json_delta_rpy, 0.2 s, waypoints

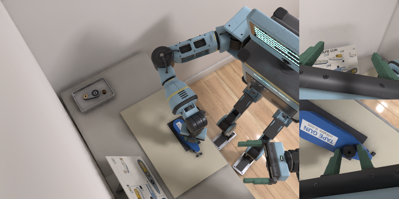R 436 -126 55, -1 -1 -100, -53 85 0, 36. L 515 118 480, 72 -69 -7, -69 -71 -11, 110. Base. Camera 911 126 1444, -31 -34 -89, -73 69 -2

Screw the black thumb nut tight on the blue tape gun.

{"right": {"position": {"x": 0.0, "y": 0.0, "z": 0.1}, "grip": 0.00}, "left": {"position": {"x": 0.3, "y": -0.1, "z": 0.2}}, "base": {"forward": 0.1, "left": 0.0, "turn_left": 0.0}}
